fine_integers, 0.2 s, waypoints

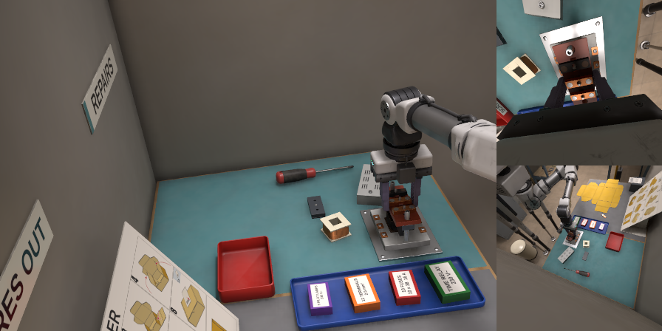R 565 -79 81, 0 -1 -100, -100 0 0, 49. Base. Camera 846 821 785, 2 -85 -53, -99 6 -13
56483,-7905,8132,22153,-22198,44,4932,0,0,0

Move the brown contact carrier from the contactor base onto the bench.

56659,-7925,11486,22156,-22189,46,4265,-8,-5,1
